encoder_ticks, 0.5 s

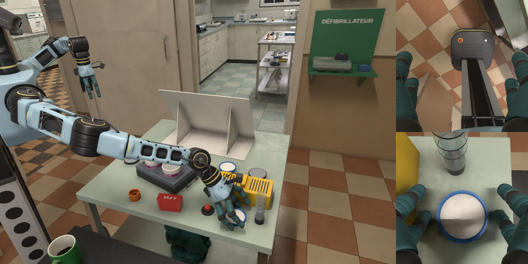R joints 73 70 -97 46 75 -40 136, 507 -740 26, 33 -49 -81, -82 -57 0, 82, tips 18 -50 131, 19 49 131, -19 49 131, -19 -49 131. L joints 112 44 -86 126 -66 95 -6, 331 107 248, 0 0 -100, 0 -100 0, 112, tips 19 66 131, 19 -66 131, -19 -66 131, -19 66 131. Torso joints 708. Base. Camera 91 -1162 632, 49 73 -47, 82 -58 -5
2876,2840,949,2568,2902,1587,3595,82,18,-50,131,19,49,131,-19,49,131,-19,-49,131,3320,2547,1064,3483,1294,3134,1979,112,19,66,131,19,-66,131,-19,-66,131,-19,66,131,708,0,0,2048

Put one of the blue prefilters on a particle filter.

2913,2876,959,2624,2870,1545,3605,9,18,-15,126,19,1,120,-19,0,120,-19,0,120,3320,2547,1065,3484,1295,3134,1980,112,19,66,131,19,-66,131,-19,-66,131,-19,66,131,708,0,0,2048
